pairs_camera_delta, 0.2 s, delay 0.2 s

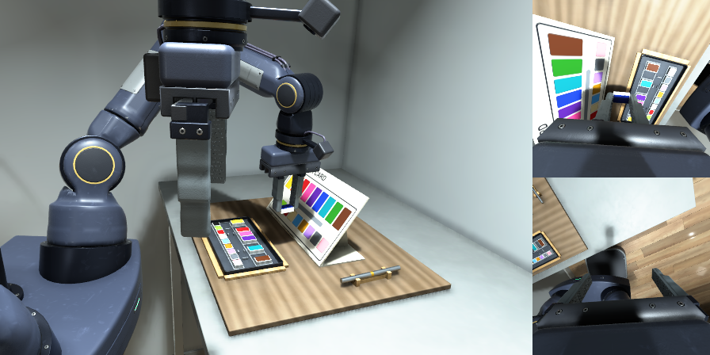R -51 12 338, -4 95 31, 1 31 -95, 110. L 39 52 786, -8 91 40, -88 12 -46, 29. Base. Camera 406, 4 -95 -31

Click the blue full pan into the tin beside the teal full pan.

R: position x=+0 y=+0 z=+0 rotation rx=-0.1 ry=+0.0 rz=-0.1 | L: position x=-60 y=+50 z=+7 rotation rx=-0.4 ry=+7.2 rz=+2.8 grip=-28 | base forward=+0 left=+0 turn_left=+0.0
